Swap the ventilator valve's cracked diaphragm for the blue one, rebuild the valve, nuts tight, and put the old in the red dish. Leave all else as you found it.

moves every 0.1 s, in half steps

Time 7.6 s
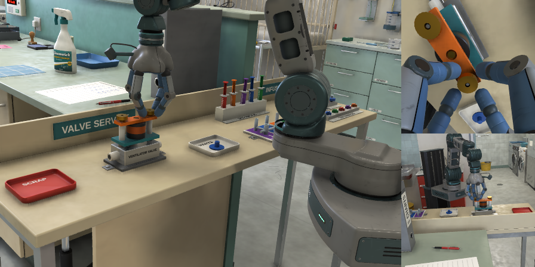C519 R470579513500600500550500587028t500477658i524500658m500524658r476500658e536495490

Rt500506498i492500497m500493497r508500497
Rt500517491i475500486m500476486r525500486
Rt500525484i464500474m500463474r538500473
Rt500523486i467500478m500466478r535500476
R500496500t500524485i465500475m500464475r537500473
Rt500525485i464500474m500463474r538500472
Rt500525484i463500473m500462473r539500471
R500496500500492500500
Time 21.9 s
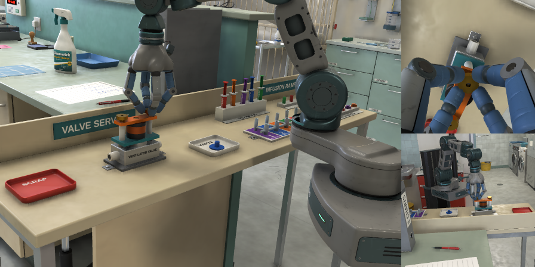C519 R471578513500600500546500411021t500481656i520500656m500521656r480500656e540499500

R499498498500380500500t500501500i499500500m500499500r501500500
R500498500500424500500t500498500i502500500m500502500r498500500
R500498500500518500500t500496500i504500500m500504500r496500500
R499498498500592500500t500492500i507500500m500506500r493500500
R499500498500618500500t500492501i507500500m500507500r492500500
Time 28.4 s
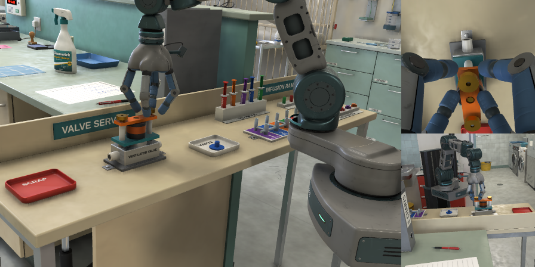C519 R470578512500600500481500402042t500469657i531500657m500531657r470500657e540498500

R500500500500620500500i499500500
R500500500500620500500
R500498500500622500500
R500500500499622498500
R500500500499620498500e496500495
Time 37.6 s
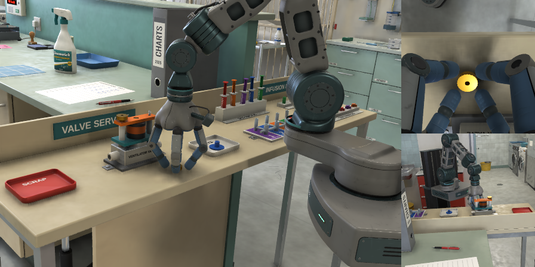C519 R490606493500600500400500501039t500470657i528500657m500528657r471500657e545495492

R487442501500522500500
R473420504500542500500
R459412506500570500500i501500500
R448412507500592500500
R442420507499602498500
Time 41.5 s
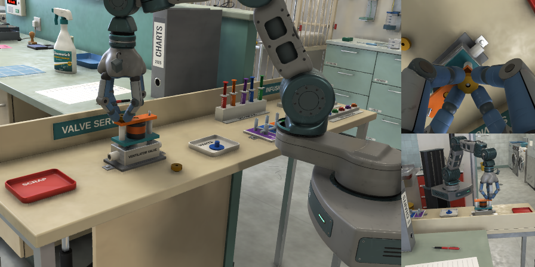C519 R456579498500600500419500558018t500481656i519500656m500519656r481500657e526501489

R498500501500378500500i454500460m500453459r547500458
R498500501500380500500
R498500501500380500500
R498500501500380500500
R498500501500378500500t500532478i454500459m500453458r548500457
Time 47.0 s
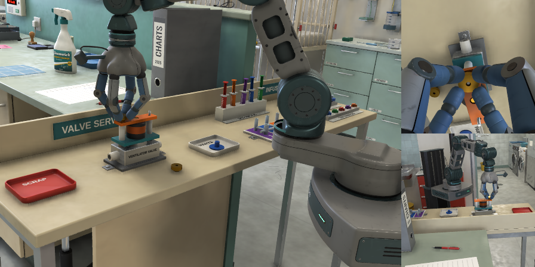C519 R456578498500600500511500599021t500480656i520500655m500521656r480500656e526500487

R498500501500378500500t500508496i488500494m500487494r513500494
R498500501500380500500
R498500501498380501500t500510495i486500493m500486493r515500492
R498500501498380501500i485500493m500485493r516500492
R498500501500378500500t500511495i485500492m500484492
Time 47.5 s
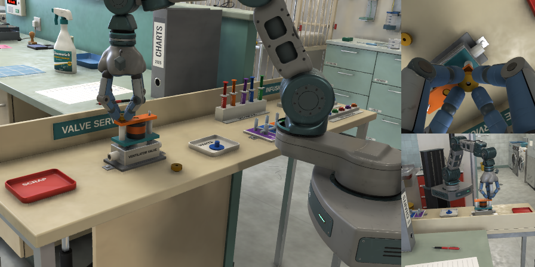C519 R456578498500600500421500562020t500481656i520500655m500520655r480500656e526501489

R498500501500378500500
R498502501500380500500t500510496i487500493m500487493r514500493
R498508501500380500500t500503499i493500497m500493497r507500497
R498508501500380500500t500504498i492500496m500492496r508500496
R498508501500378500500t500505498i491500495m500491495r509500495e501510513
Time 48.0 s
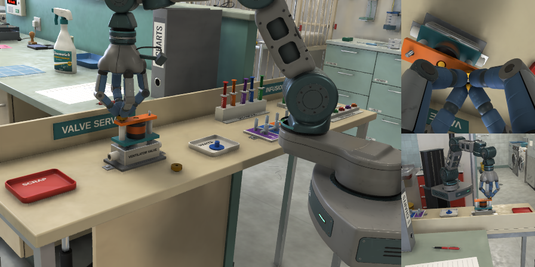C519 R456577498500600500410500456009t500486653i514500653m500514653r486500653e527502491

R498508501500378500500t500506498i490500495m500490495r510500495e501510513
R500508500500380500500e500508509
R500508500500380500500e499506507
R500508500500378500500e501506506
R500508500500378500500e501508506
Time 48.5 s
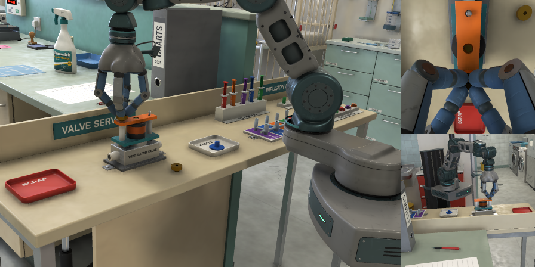C519 R456577498500600500501500400009t500486654i514500653m500514653r486500653e527504494

R500508500500380500500e501508506
R500508500500380500500t500504498i491500495m500491495r509500495e499508507
R500508500500380500500t500497500i500500499m500500499r500500499
R498508501500416500500t500487503i512500503m500512503r488500503
R498508501499508498500t500482504i518500504m500518504r482500504
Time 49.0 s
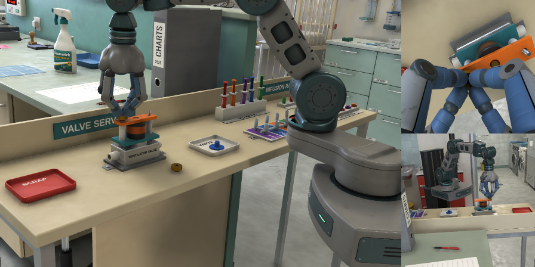C519 R456577498499600500591501458012t500484653i515500653m500515653r485500653e528505495

R500508500499586498500t500481504i520500505m500520505r480500505
R500504500500618500500t500491502i512500503m500516504
R500498500500622500500t500498500i504500501m500506501r495500501
R500500500500620500500m500501500
R500502500500620500500t500501500m500498500r501500500e499498498
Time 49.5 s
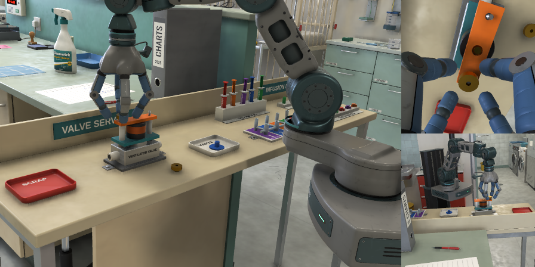C519 R456578498500600500528500404048t500467658i533500657m500535658r467500658e527503493

R500500500500620500500m500498500
R501498502500622500500
R499500498500622500500
R499500498500620500500
R501500502500620500500
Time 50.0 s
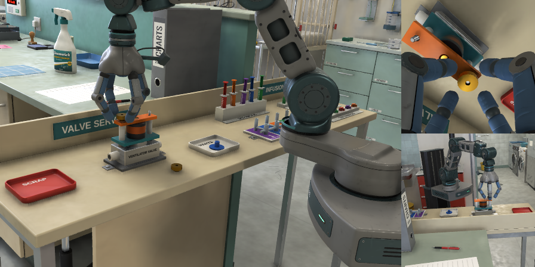C519 R456578498500600500419500442046t500468658i533500657m500533658r468500658e527502492

R501500502499620498500
R499500498499620498500
R499500498500620500500e498498496
R500500500501622502500
R502500504500622500500
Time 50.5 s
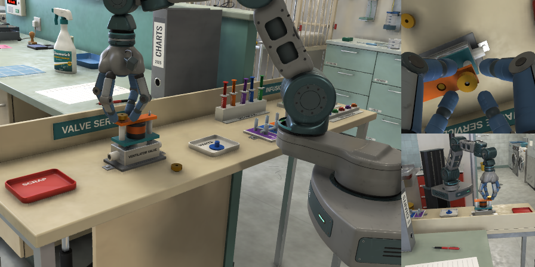C519 R456578498500600500412500548046t500468658i533500657m500533658r468500658e526501490

R500500500500620500500
R499500498500620500500
R500498500500620500500
R500500500500620500500
R500500500500620500500
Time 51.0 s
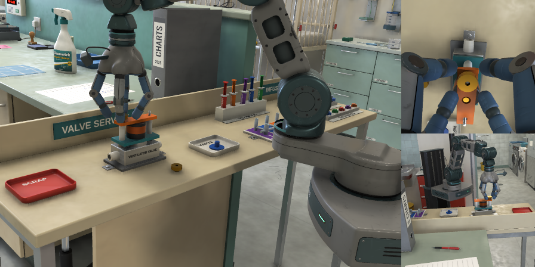C519 R456578498500600500505500600046t500468658i533500657m500532658r468500658e525500486

R500500500500622500500e501496493
R500500500500622500500
R500500500500620500500t500510500i491500500m500490500r510500500
R499502498500620500500t500512500i488500500m500488500r513500500
R502502499502602499500t500512500i488500500m500487500r513500500
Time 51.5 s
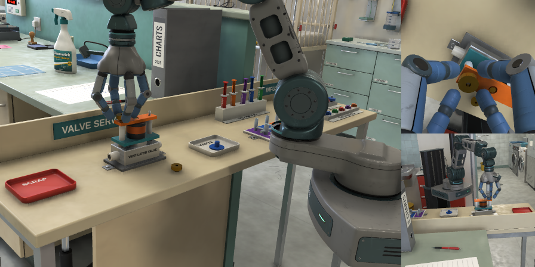C519 R455578498500600499592500538032t500475658i527500658m500526658r474500658e525499483

R501502502502556499500t500506500i495500500m500494500r506500500
R500500500t500501500i495500500m500499500r501500500
Rt500505497i494500497m500492496r508500496
Rt500510495i486500493m500484492r516500492
R500500500500482500500t500511494i486500492m500483491r517500491
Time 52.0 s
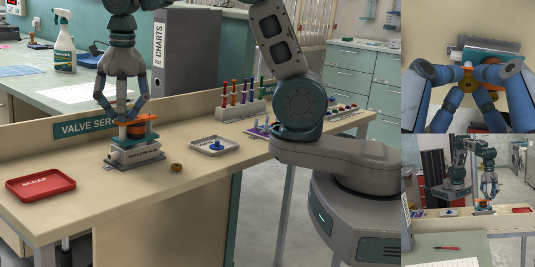C519 R456578498500600500599500515023t500480658i521500658m500522658r479500658e524499482

R500500500500436500500t500510495r516500492
R500498500500396500500m500484492
R501498502500382500500t500510495i485500492m500482491r518500491e506504522
R501498502498380501500t500512495i483500492m500480490r520500490
R501498502498378501500t500513493i481500490m500478488r522500488
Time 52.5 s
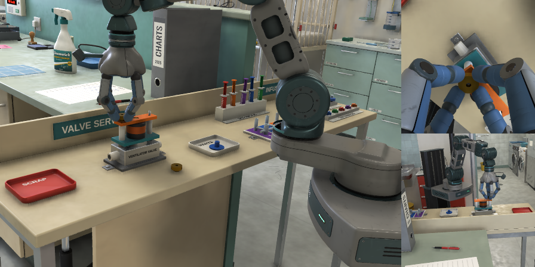C519 R456578497500600500553500585021t500481657i520500657m500521657r480500657e525499485

R498498501500378500500
R498498501500380500500
R499498503498380501500t500513494
R498498501498378501500
R498498501500378500500
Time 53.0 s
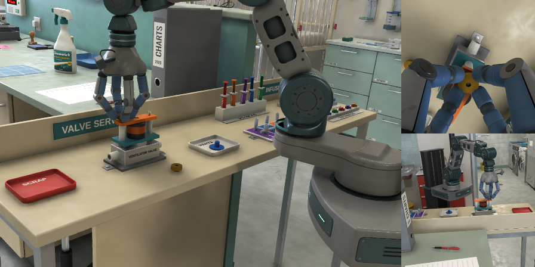C519 R456578498500600500446500584021t500481657i520500657m500520657r480500657e526500488

R498498501500380500500
R498498501500380500500
R498498501498378501500
R498498501498378501500
R498498501500380500500e504508514
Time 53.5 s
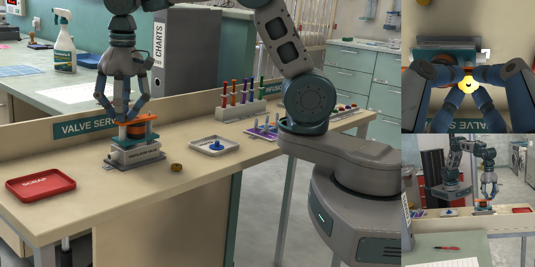C519 R456578498500600500400500499021t500480657i520500657m500520657r480500657e526501491

R497498499501380502500
R498498501500378500500
R499498498500378500500
R499498498500380500500
R500498500500380500500
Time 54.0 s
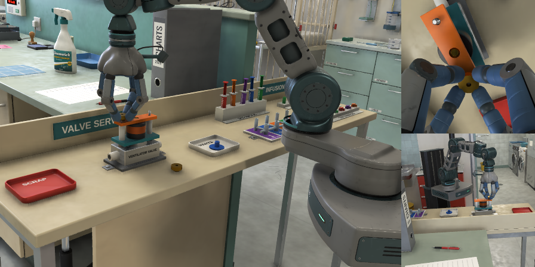C519 R456578498500600500467500405021t500481657i520500657m500520657r480500657e527503493

R500498500500380500500
R500498500500378500500
R500498500500378500500
R500498500500380500500t500508497i488500495m500487494r513500494e504510509
R500498500500380500500t500501499i498500499m500498499r502500499
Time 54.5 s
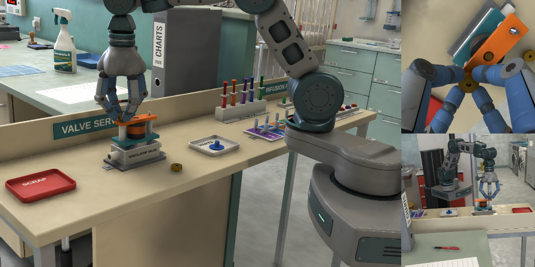C519 R456578498500600500563500422021t500481657i520500657m500521657r480500657e527505494

R500498500498416501500t500498500i502500500m500502500r498500500
R500498500500508500500t500496500i504500500m500503500r496500500
R500498500500586500500t500492500i508500500m500507500r492500500
R500500500500616500500t500490500i509500500m500509499r491500499
R500500500500620500500t500493500i506500500m500506500r493500500
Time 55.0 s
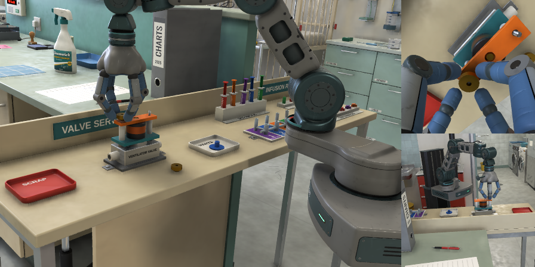C519 R455578498500600500558500419036t500473657i528500657m500528658r473500657e527504494

R501500502500622500500
R500500500500622500500e501498497
R502500499500622500500
R500500500500620500500
R499500498500620500500
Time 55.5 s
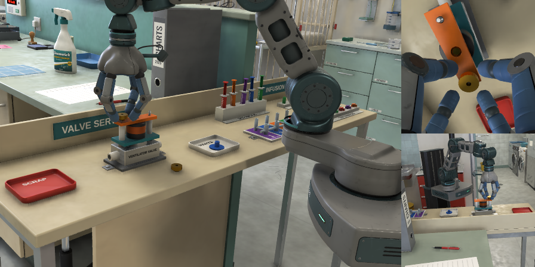C519 R456578498500600500452500412042t500469657i531500657m500531658r469500657e527503493

R500500500500620500500
R501500502500620500500
R500500500500620500500
R499500498500622500500
R500500500500622500500e499498498
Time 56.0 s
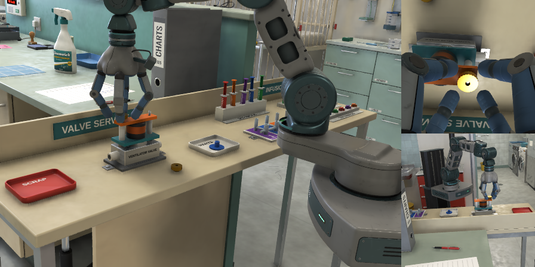C519 R455578498500600500400500505042t500469657i531500657m500531658r469500657e526501490

R501500502500620500500
R501500502498620501500
R499498498498620501500
R499500498500620500500
R500500500500620500500
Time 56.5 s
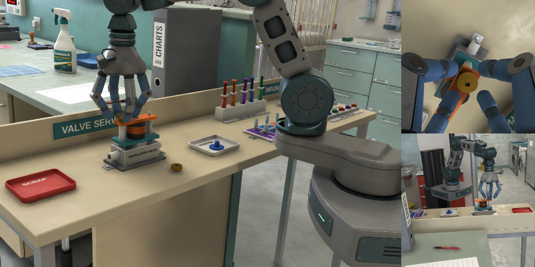C519 R455578498500600500461500592042t500469657i531500657m500531658r469500657e526500488

R500500500500622500500
R500500500500622500500
R500500500500620500500
R502498499500620500500
R502498499500620500500t500509500i491500500m500490500r509500500e500498491
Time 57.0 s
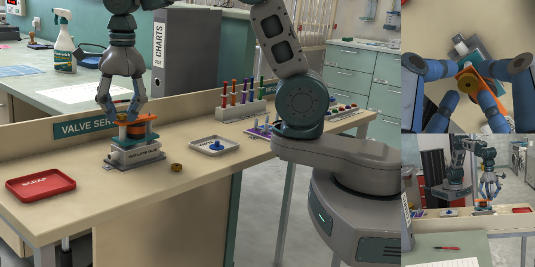C519 R456578498500600500566500575042t500469657i531500657m500531658r469500657e525499484

R500502500500620500500t500511500i489500500m500488500r512500500
R501504502500602500500t500511500i489500500m500489500
R500502500502556499500t500503499i495500498m500494498r505500498
R499500498502518499500t500506497i490500495m500489494r511500494
R500500500500502500500t500510494i483500491m500482490r517500490
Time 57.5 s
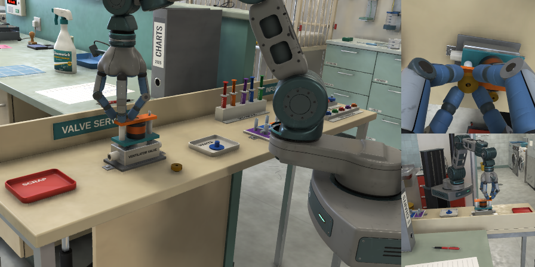C519 R456578498500600500599500514022t500479657i521500657m500521657r479500657e525499482

Rt500508496i488500494m500486493r513500494
hold
Rt500506497
hold
R498496501
hold
Rt500507497i487500494m500486493r513500494
Rt500509496i485500493m500484492r516500492
Rt500510495i483500491m500482490r518500491
R500496500500496500500m500481490
R500496500500460500500t500510495i483500491r518500490
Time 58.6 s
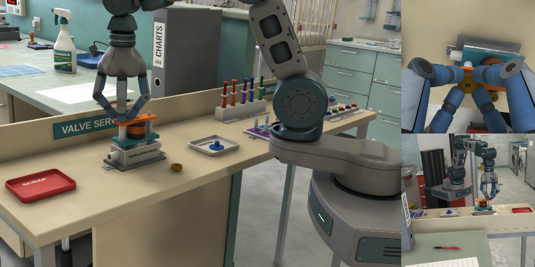C519 R456579498500600500599500516021t500480656i520500656m500520657r480500657e525499482

R500496500500414500500
R500494500500386500500
R500494500500380500500
R500496500498378501500
R500496500498378501500e506504522
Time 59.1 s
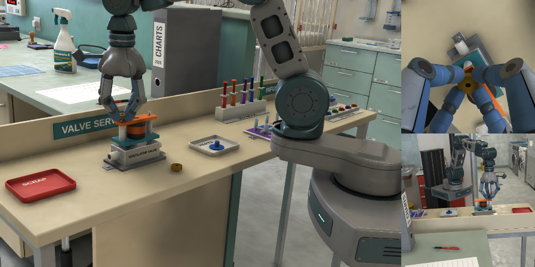C519 R456578498501600500553499585020t500480656i520500656m500520657r480500656e525499485

R500494500500380500500
R500494500500380500500
R498496501498378501500
R500496500498378501500
R500494500500380500500
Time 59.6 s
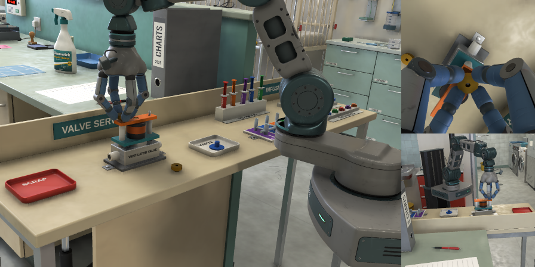C519 R456578498500600500437500578020t500480656i520500656m500520657r480500656e526500489

R500494500500380500500
R500496500500380500500
R500496500500378500500
R498494501500378500500e502510514
R498494501500380500500
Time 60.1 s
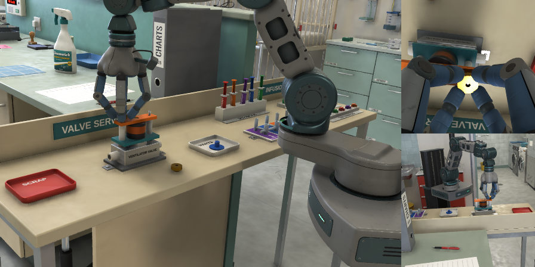C519 R456578498500600500403500477020t500480656i520500656m500519657r480500656e526502491

R500496500500380500500
R500496500500380500500
R500494500500378500500
R498494501500378500500
R498496501500380500500
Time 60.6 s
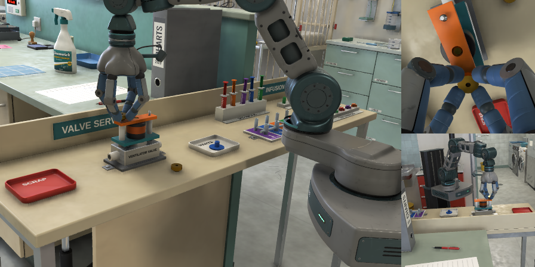C519 R456578498500600500468500405020t500480656i520500656m500520657r480500656e527503493

R500494500500380500500
R500494500499378503500
R498494501499378503500t500509496i485500492m500484491r515500493
R498494501500380500500t500504498i493500497m500493497r506500497e502510508
R498496501500386500500t500499500i501500500m500501500r499500500
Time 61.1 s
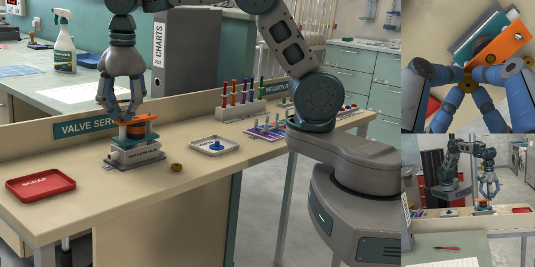C519 R456578498500600500578500438021t500480656i520500656m500520657r480500656e527505495

R500494500501460502500t500497500i503500500m500502500r497500500
R500494500500554500500t500495500i505500500m500504500r496500500
R499498498500608500500t500492501i508500500m500508499r492500500
R500502500500620500500t500493501
R502502499500620500500t500495501i505500501m500505500
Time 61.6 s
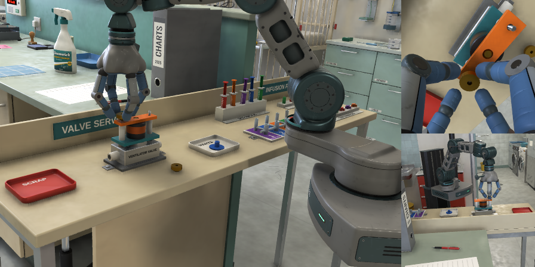C519 R455577498500600500549500413037t500472657i528500657m500528657r472500657e527504494

R502500499500622500500
R500500500499622498500e498500496
R500500500499620498500i501500500
R501500502500620500500
R500500500500622500500
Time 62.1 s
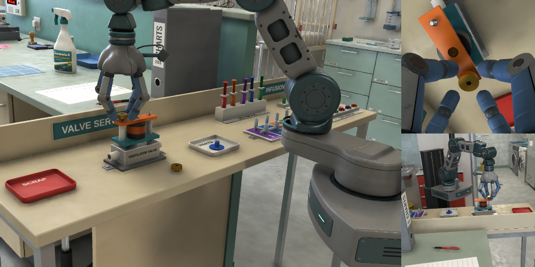C519 R455577498500600500442500418041t500470657i530500657m500530657r470500657e527503492

R500500500500622500500
R500500500500620500500
R500500500500620500500e499498498
R500498500500620500500
R500500500500620500500
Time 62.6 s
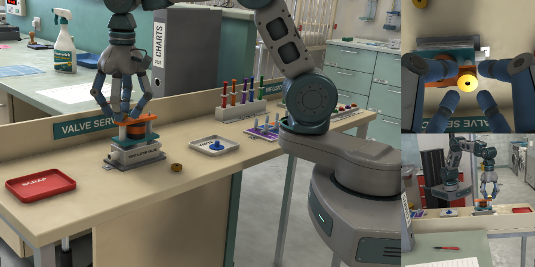C519 R456577498500600500400500505041t500470657i530500657m500530657r470500657e526502491

R499500498500620500500
R500500500500620500500
R501498502500622500500
R500500500500622500500
R499500498500620500500
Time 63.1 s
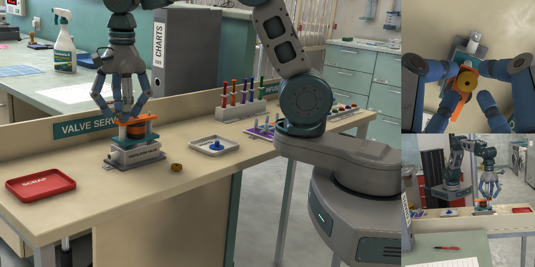C519 R455577498500600500472500596041t500470657i530500657m500530657r470500657e526500487

R500500500500620500500
R503500501500620500500e501496493
R500500500501620502500
R500498500501620502500t500503500i497500500m500497500r502500500
R499500498500620500500t500511500i489500500m500489500r511500500
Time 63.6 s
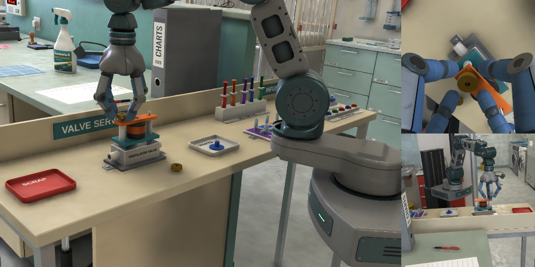C519 R456577498500600500574500567040t500471657i530500657m500530657r470500657e525499484

R500502500500618500500i489500500m500489500
R500502500500582500500t500504500i495500500m500496500r505500500
Rt500503498i494500497m500493497r506500497
R500500500500506500500t500508495i487500493m500486492r513500493
Rt500509495i485500492m500484492r514500493
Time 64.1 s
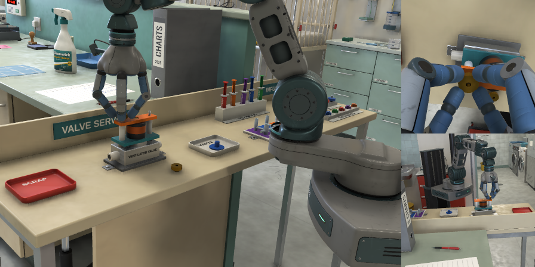C519 R456578498500600500599500514022t500480656i521500656m500521657r479500656e525499482

Rt500507497i488500494m500487494r511500495
R500498500500496500500i487500494m500486493r512500494
R500498500500458500500t500508496i485500492m500484492r515500492
R500498500500412500500e503502516
R500498500500386500500t500510495i482500491m500481490r517500491
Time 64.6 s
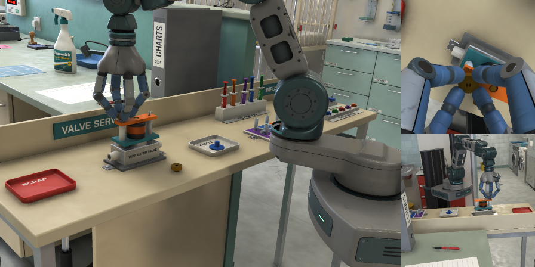C519 R456578498500600500590500544021t500481655i520500656m500521656r480500656e525499483

R500498500500380500500t500512494i480500489m500478488r520500489
R500498500500378500500t500513493i477500487m500476486r522500487
R500498500500378500500
R500498500500380500500
R498498501500380500500
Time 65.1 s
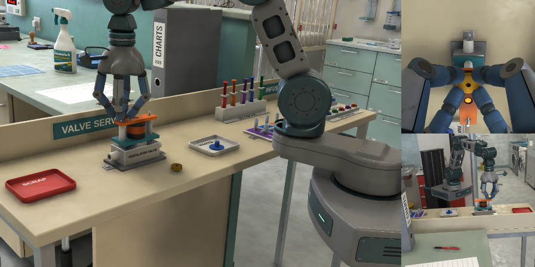C519 R456578497500600500488500599020t500481655i519500656m500520656r480500656e526500486

R498498501500378500500e504506518
R498498501498378501500
R498498501498380501500
R498498501500380500500
R498496501500378500500
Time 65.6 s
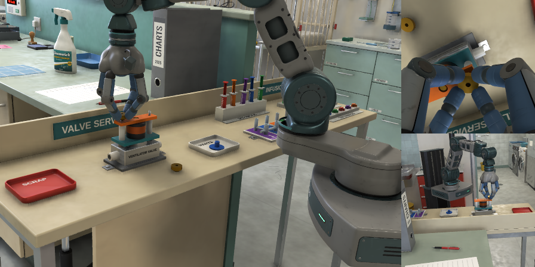C519 R456578498500600500410500543020t500481655i519500656m500520656r480500656e526501490

R498498501500378500500
R498498501500380500500
R498496501500380500500
R498498501500380500500
R497498499499380503500e503510512
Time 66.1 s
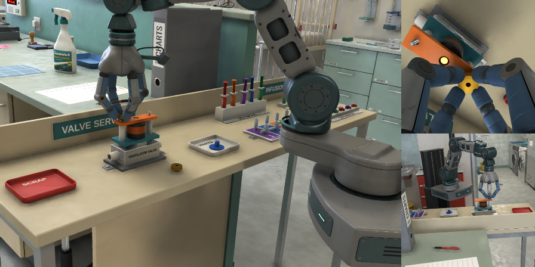C519 R456578498501600500422501437020t500481655i519500656m500520656r480500655e527502492

R497496499498378501500
R498498501500378500500
R499500498500380500500
R500500500500380500500
R500500500500378500500
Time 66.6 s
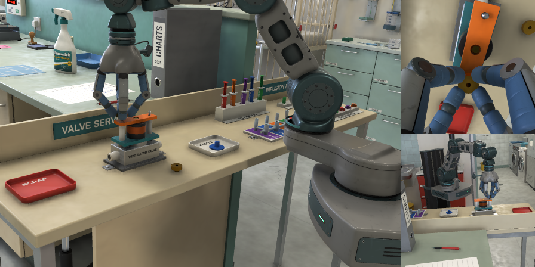C519 R456577498501600500534500406020t500481655i519500656m500520656r480500655e527504494

R500500500501378502500
R500500500501380502500
R500500500500384500500
R500496500500420500500
R500488500500466500500
